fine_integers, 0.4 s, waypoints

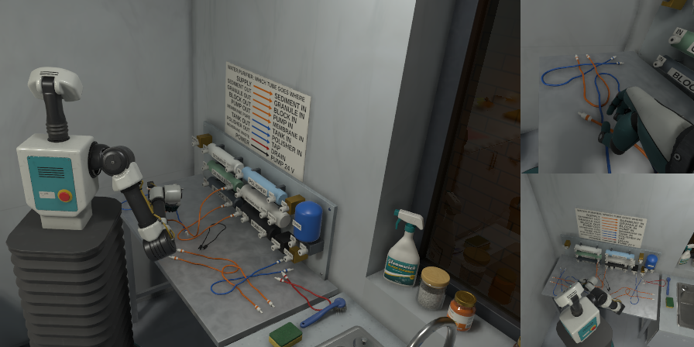R 376 -245 865, 8 42 -90, 99 -17 0, 6, tips 17 32 106, 18 62 108, 6 43 75, -10 40 66, -21 39 59. Base. Camera -1438 -646 1970, 90 -2 -44, 0 -100 5
37552,-24485,86506,-21557,-18163,-4883,557,1739,3187,10611,1788,6167,10780,641,4320,7458,-980,4029,6567,-2139,3882,5943,0,0,0

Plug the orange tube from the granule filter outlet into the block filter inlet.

37975,-21489,82234,-21348,-18388,-4710,585,1762,3146,10639,1802,6188,10791,637,4332,7481,-986,4026,6558,-2090,3882,5857,-1,-2,1
